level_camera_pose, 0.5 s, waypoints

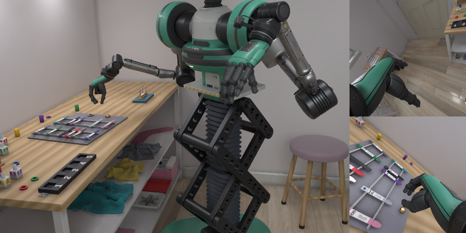R -386 468 1714, -3 100 3, -95 -4 31, 17, tips 15 31 124, 24 63 125, 6 63 125, -10 40 66, -21 39 60. L 158 243 916, 0 100 0, 79 0 62, 96, tips 15 12 123, 21 -106 124, 4 -106 125, -13 -107 122, -28 -104 102. Base. Camera 576, -1 31 95, 100 4 0
R403617678497600503405496531017t500500500i500500500m500500500r500500500l500500500 L539561479500600500579500562096t500500500i500500500m500500500r500500500l500500500 B500500500

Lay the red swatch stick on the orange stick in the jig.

R384624636496600502406496534017r500500499
